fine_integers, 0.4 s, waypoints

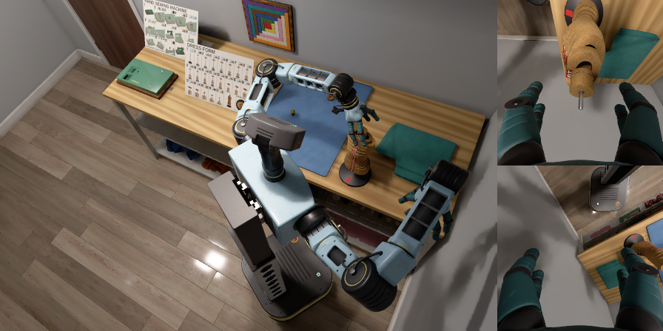R 333 -342 491, 0 0 -100, 0 100 0, 112, tips 19 -66 131, 19 66 131, -19 66 131, -19 -66 131. L 468 47 346, 23 -46 -86, 87 50 -3, 109, tips 19 63 132, 19 -62 133, -19 -63 132, -19 63 132. Base. Camera -154 -520 1504, 13 51 -85, 86 -49 -16
33263,-34202,49114,21,-31392,-31,11170,1858,-6586,13115,1857,6572,13120,-1857,6572,13120,-1857,-6571,13121,46767,4723,34629,13263,23092,-4044,10853,1888,6319,13174,1857,-6154,13269,-1857,-6336,13198,-1857,6281,13178,0,0,0

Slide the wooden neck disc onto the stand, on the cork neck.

33243,-34209,49116,21,-31391,-12,11170,1858,-6583,13117,1857,6567,13123,-1857,6567,13123,-1857,-6567,13123,46749,4699,35434,13263,23090,-4043,9381,1889,5384,13134,1857,-5404,13153,-1857,-5378,13129,-1857,5300,13113,14,1,-6
